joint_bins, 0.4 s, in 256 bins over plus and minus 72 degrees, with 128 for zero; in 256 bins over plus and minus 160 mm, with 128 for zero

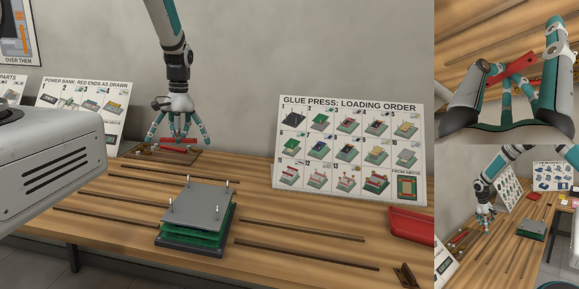R joints 2 43 93 1 43 -18, 641 -19 117, 1 1 -100, 96 27 1, 15, tips 0 -17 146, 94 -30 144, 8 12 146, -8 12 146, -93 -30 144. Torso joints 737. Base. Camera -93 -298 361, 93 19 -32, 22 -98 4

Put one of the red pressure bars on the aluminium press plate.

141 112 158 128 114 126 1 128 128 128 128 128 128 128 128 128 128 128 128 131 129 129 128 128 128 128
